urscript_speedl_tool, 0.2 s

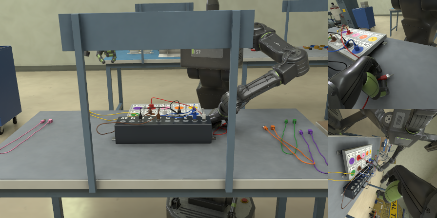R -259 259 1530, 23 51 -83, 97 -1 26, 13, tips 15 27 124, 15 66 125, 6 43 74, -10 40 66, -22 39 59. L 244 533 1376, 33 87 37, 74 0 -67, 14, tips 18 -26 106, 17 -67 107, 6 -44 74, -10 -40 66, -21 -39 60. Base. Camera 530, -1 31 95, 100 2 0

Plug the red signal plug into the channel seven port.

speedl(in_tool([0.000, 0.000, 0.000, 0.00, 0.00, 0.00]), a=5) # right
rq_move(221) # right
set_thumb([0.000, 0.000, 0.000]) # right
set_index([0.000, 0.000, 0.000]) # right
set_middle([0.000, 0.000, 0.000]) # right
set_ring([0.000, 0.000, 0.000]) # right
set_little([0.000, 0.000, 0.000]) # right
speedl(in_tool([0.000, 0.000, 0.000, 0.00, 0.00, 0.00]), a=5) # left
rq_move(218) # left
set_thumb([0.000, 0.000, 0.000]) # left
set_index([0.000, 0.000, 0.000]) # left
set_middle([0.000, 0.000, 0.000]) # left
set_ring([0.000, 0.000, 0.000]) # left
set_little([0.000, 0.000, 0.000]) # left
set_base([0.000, 0.000, 0.00])
